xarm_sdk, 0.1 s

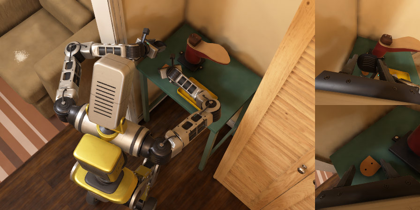R 581 -13 781, 52 46 -72, 66 -75 0, 73. L 560 26 998, 78 -23 -59, -28 -96 0, 56. Base. Camera -377 -416 2399, 41 19 -89, 42 -91 -1
right.set_servo_cartesian([581.3, -12.6, 781.5, 179.9, -44.3, 41.5])
right.set_gripper_position(561)
left.set_servo_cartesian([559.7, 26.3, 998.1, 179.7, -53.9, -15.8])
left.set_gripper_position(434)
base.move(0.0, 0.0, 0.0)

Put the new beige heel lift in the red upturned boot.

right.set_servo_cartesian([582.2, -14.7, 782.5, 179.9, -44.3, 52.5])
left.set_servo_cartesian([559.7, 26.3, 998.3, 179.7, -53.9, -15.8])
left.set_gripper_position(356)
